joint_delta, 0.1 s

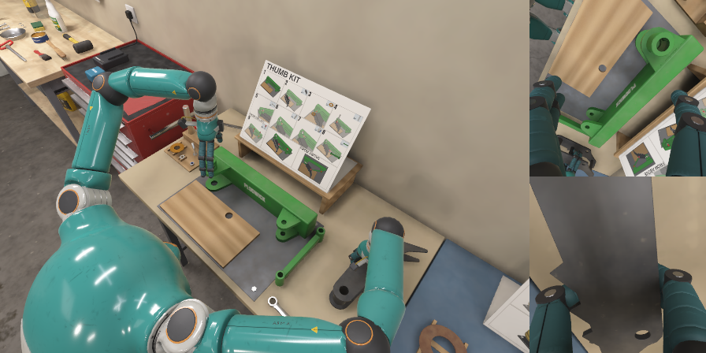R joints 124 86 -108 87 110 -77 -56, 537 -412 34, 0 0 -100, 22 97 0, 16, tips 0 -18 142, 12 12 143, -12 18 143. L joints 147 62 -84 99 -54 100 105, 425 102 263, 0 0 -100, 83 56 0, 126, tips 0 75 145, 12 -74 147, -12 -74 147. Torso joints 407. Base. Camera 61 -446 900, 48 45 -75, 68 -73 0

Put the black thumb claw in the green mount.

R517502508500498475508485t500516494i500486495m500486496 L499504500506501498501500 B500500500
